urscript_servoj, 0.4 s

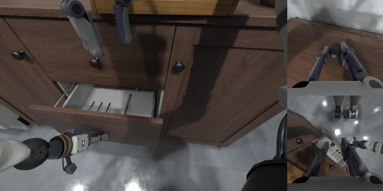R joints 169 30 90 93 -42 -111 73, 348 -116 876, -17 0 -99, 0 100 0, 38. L joints 140 8 30 102 -37 8 -5, 450 -25 456, 17 -57 -80, 67 66 -34, 33. Torso joints 200. Camera 182 -49 947, 52 -40 -76, -61 -79 0
servoj([2.9550, 0.5272, 1.5703, 1.6268, -0.7286, -1.9311, 1.2668]) # right
rq_move(174) # right
servoj([2.4517, 0.1313, 0.5213, 1.7765, -0.6473, 0.1409, -0.0837]) # left
rq_move(185) # left
set_torso([0.200])

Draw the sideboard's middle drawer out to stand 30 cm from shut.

servoj([2.9565, 0.5245, 1.5704, 1.6280, -0.7284, -1.9302, 1.2696]) # right
servoj([2.5360, 0.2666, 0.3355, 2.1071, -0.6956, 0.3463, -0.1803]) # left
rq_move(206) # left
